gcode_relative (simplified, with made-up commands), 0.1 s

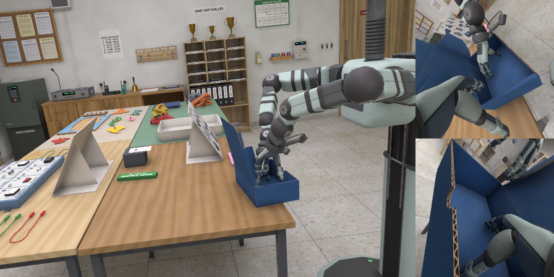R 476 -55 792, 3 4 -100, 66 75 4, 81, tips 13 -14 101, 18 90 104, 4 91 105, -11 90 102. L 474 113 899, -4 11 -99, -39 91 12, 81, tips 13 11 103, 18 -89 104, 4 -90 105, -11 -92 101. Base. Camera 747 1166 1355, -6 -96 -27, -99 9 -10

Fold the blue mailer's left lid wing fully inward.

T1 G91 G1 X0.0 Y0.0 Z0.0 A0.0 B0.0 C0.0 S76.7
T2 G91 G1 X-16.3 Y6.5 Z3.1 A-1.8 B-1.3 C2.6 S80.6
